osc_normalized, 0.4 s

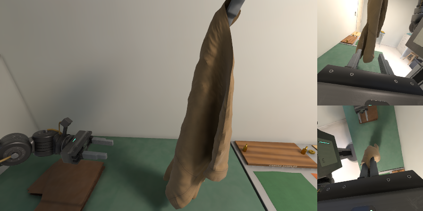R 504 -94 691, 0 35 -94, 100 2 0, 3. L 481 222 320, 4 -100 -9, -100 -4 0, 50. Base. Head 6 29. Camera 141 9 685, 87 9 -48, 10 -99 0

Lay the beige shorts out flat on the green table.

[-0.005, 0.013, -0.005, -0.004, 0.000, -0.218, 0.98, -0.005, -0.030, -0.034, 0.000, 0.000, 0.000, 0.04, 0.000, 0.000, 0.000, 0.000, 0.000]
